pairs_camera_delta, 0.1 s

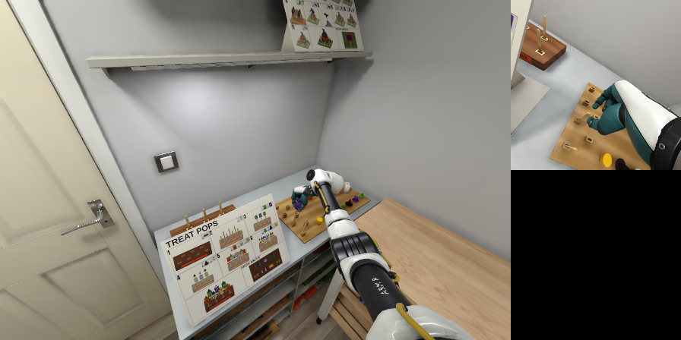R 195 171 875, -12 87 47, -54 -46 70, 9, tips 15 30 124, 15 64 126, 6 44 74, -10 40 66, -22 39 60. Base. Head -23 33. Camera 759, 0 -84 -55

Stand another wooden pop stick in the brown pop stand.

position x=+0 y=+15 z=+11 rotation rx=-0.1 ry=+0.0 rz=+0.0 grip=+1 thumb thumb_x=+0 thumb_y=-1 thumb_z=+0 index index_x=+0 index_y=+0 index_z=+0 middle middle_x=+0 middle_y=+0 middle_z=+0 ring ring_x=+0 ring_y=+0 ring_z=+0 little little_x=+0 little_y=+0 little_z=+0 | base forward=+0 left=+0 turn_left=+0.0
